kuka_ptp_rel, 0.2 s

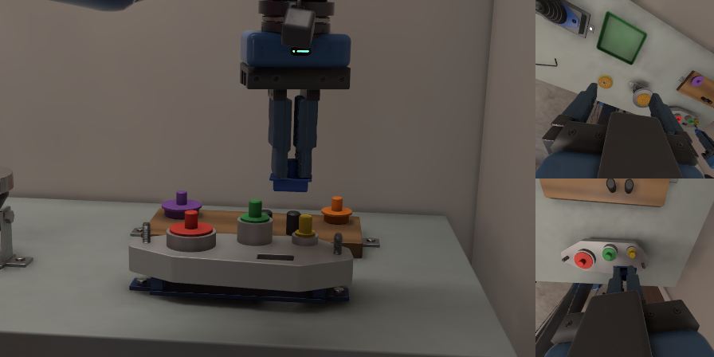R joints 52 -3 103 0 -100 -51, 292 -482 130, 0 0 -100, 0 -100 0, 12. L joints -32 32 80 0 -113 32, 531 -68 273, 0 0 -100, 0 -100 0, 94. Torso joints 831. Camera -465 -317 293, 96 -18 -23, -18 -98 3

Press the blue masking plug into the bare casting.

R: PTP_REL {A1 1.67, A2 -3.60, A3 0.14, A4 -0.01, A5 3.42, A6 -1.67}
R: GRIP(0.0)
L: PTP_REL {A1 -0.02, A2 0.11, A3 -0.25, A4 -0.01, A5 0.10, A6 0.02}
